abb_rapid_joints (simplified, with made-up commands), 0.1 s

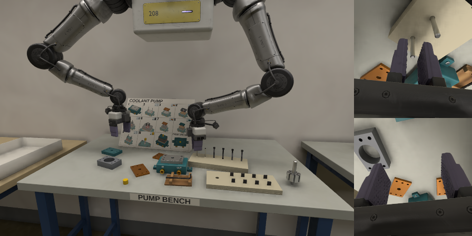R joints 14 56 -119 119 -11 -63 42, -21 -276 988, 0 0 -100, -94 35 0, 72. L joints 12 27 -114 103 1 -73 39, -9 98 928, 0 0 -100, 95 32 0, 18. Torso joints 708. Base. Camera 817 111 1240, -97 -13 -21, -13 99 -1
T_ROB_R: MoveAbsJ [14.4,56.2,-118.9,119.0,-11.2,-62.7,41.7], v10, fine, tool0;
T_ROB_R: g_MoveTo 72.0;
T_ROB_L: MoveAbsJ [11.7,27.4,-113.5,103.0,0.6,-73.3,39.5], v10, fine, tool0;
T_ROB_L: g_MoveTo 17.9;
Set_torso [707.7];
Set_base [0.0,0.0,0.0];

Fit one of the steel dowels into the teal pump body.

T_ROB_L: MoveAbsJ [11.3,27.0,-113.4,101.2,0.5,-72.0,39.5], v80, fine, tool0;
Set_base [0.0,0.1,0.0];
